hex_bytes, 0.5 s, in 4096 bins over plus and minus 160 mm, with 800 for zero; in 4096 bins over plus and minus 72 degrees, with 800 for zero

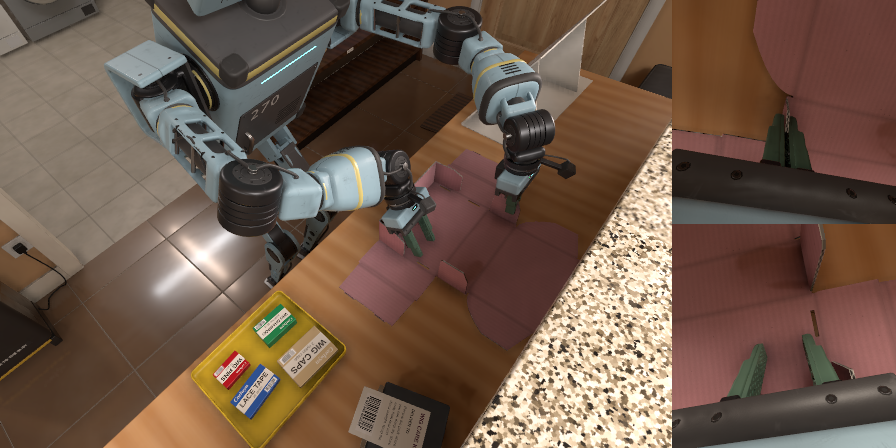R 144 772 506, 39 86 -34, -63 -2 -78, 43. L 350 741 576, 10 99 -10, -65 -1 -76, 2. Base. Camera 1590, -6 80 59, 100 7 0

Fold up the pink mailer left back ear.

8008008008008008009A56F47F970E7FF858800F8C800800800
